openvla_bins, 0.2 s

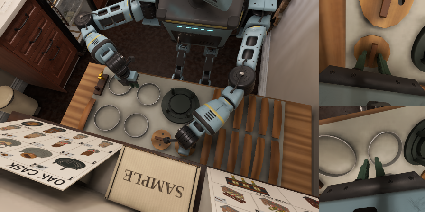R -134 -112 963, 30 38 87, 92 13 -38, 18. L 130 197 870, 11 35 93, 28 -91 31, 32. Base. Camera 929, -11 -35 -93

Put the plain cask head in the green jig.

128 128 128 128 128 128 41 128 128 128 128 128 128 0 128 128 128
